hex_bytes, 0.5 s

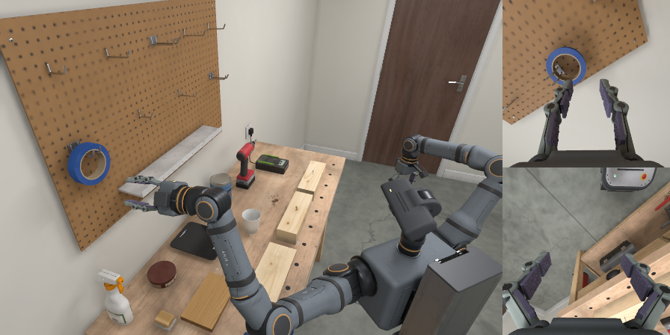R 660 814 1138, 0 100 0, -92 0 -38, 106. L -294 464 637, -92 12 38, -9 86 -50, 44. Camera 1874, 0 52 85, 100 0 0

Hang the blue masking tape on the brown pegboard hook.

done
